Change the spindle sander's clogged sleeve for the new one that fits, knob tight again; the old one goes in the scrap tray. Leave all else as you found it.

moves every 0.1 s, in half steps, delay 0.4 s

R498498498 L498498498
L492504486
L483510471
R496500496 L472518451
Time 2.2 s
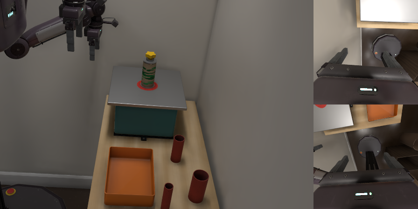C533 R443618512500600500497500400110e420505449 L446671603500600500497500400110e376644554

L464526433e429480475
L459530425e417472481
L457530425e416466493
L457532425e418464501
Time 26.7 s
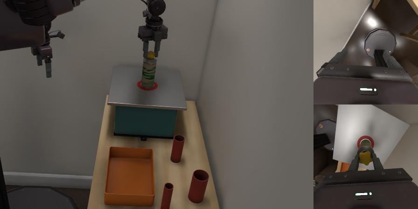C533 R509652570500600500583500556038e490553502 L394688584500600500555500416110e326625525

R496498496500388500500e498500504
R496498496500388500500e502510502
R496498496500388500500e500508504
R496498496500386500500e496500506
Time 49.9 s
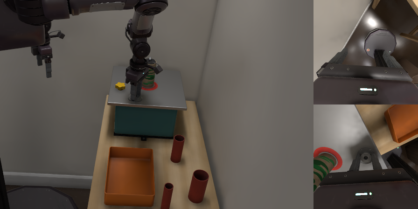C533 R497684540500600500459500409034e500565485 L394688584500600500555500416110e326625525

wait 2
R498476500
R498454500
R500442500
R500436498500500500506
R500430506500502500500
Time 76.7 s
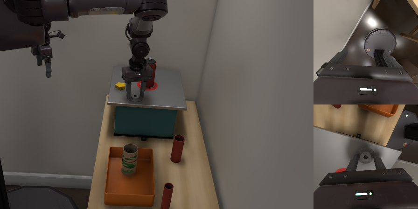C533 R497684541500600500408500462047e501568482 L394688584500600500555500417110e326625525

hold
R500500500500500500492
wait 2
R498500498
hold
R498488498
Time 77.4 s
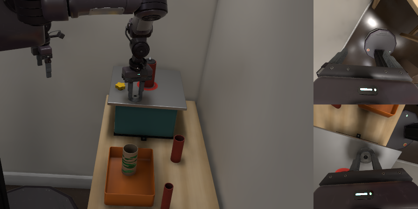C533 R497684541500600500408500462032e501568482 L393688584500600500555500417110e326625525

R498468498
R500446502
R500428504
R502418510
R505414518
R511414528
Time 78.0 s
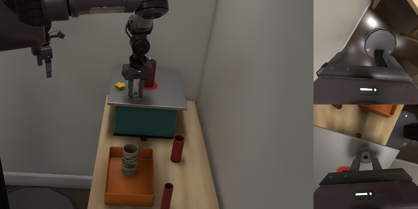C533 R497679541500600500408500462032e501566482 L394688584500600500555500416110e326625525

R515414539
R520426553
R524444567
R527464575
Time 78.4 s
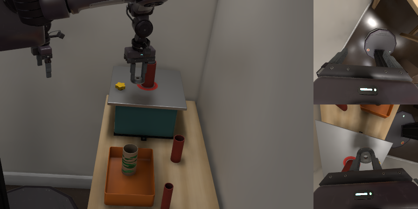C533 R498659545500600500408500462032e500555479 L394688584500600500555500417110e326625525

R529482575
R524494563
R518498545502500498500
R509500524
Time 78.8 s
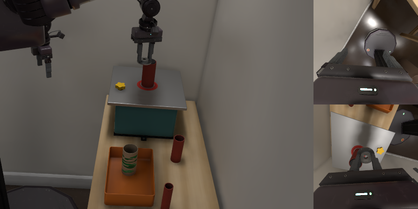C533 R503647557499600500407499462032e497550486 L394688584500600500555500417110e326625525

R502498506
hold
R500498496
hold
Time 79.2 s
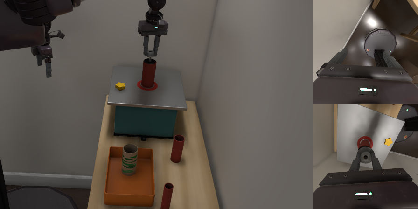C533 R508646570500600500408500462032e491552501 L393688584500600500555500416110e325625525

hold
hold
R498498496
hold
R500498496
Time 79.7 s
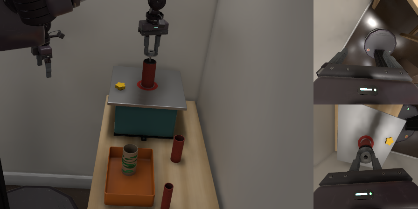C533 R509646570500600500407500462032e491553501 L393688584500600500555500417110e326625525

hold
hold
hold
R498502498
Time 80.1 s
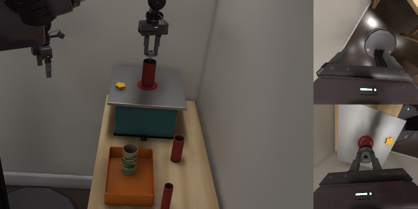C533 R509646570500600500408500462032e491553501 L393688584500600500555500416110e326625525

R498508498
R498510498
R498510498
R496510498
R496510498
R498508498
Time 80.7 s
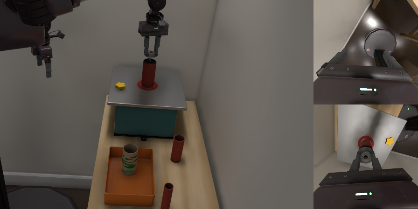C533 R509648570500600500407500462032e491553501 L393688584500600500555500417110e326625525

R500508498
R500508498
R498508498
R498510496
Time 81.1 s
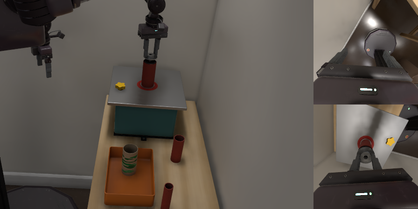C533 R508650570500600500407500462032e491555502 L394688584500600500555500417110e326625525

R498510496
R498508498
hold
hold
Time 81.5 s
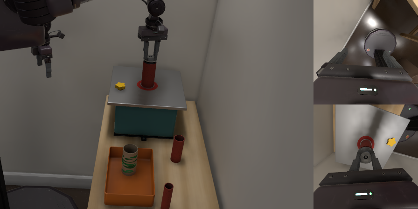C533 R509653570500600500407500462032e491556502 L394688584500600500555500417110e326625525

R500500496500500500515
hold
hold
hold
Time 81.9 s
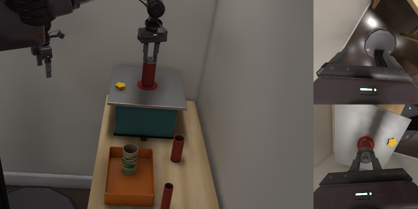C533 R509654570500600500407500462032e491557502 L393688584500600500555500417110e326625525

hold
hold
R498496498
R496480498
R496458498500500500503
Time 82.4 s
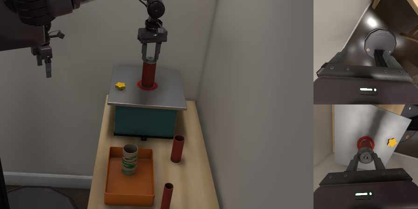C533 R509654570500600500407500462047e491557502 L393688584500600500555500417110e326625525

R486454493
R471464483500500500506
R449482470
R429498463500500500505e513482468
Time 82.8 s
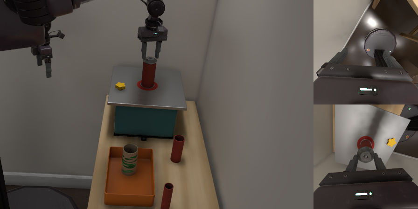C533 R509652570500600500407500462050e491556502 L394688584500600500555500416110e326625525

R420524457e515500471
R422546459e515520481
R435568466
R451582476
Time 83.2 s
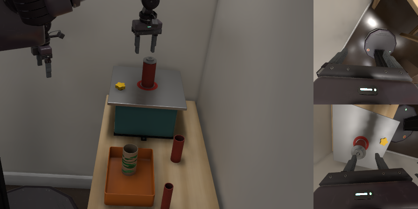C533 R500646566500600500407500462061e492551497 L393688584500600500555500416110e326625525

R465584481
R474574487
R484556491
R494540494
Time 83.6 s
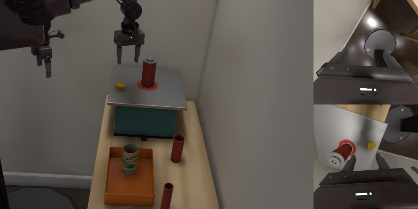C533 R484660558500600500407500462061e496557493 L393688584500600500555500417110e326625525

R498522498
R500508498
hold
hold
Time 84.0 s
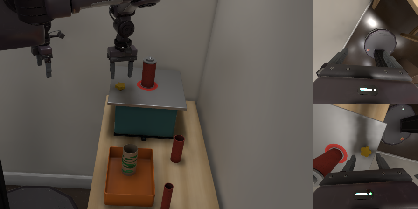C533 R480672556500600500407500462061e496563495 L394688584500600500555500416110e326625525

R498520498500500500497
R498542498500500500491
R500546498
R500536500
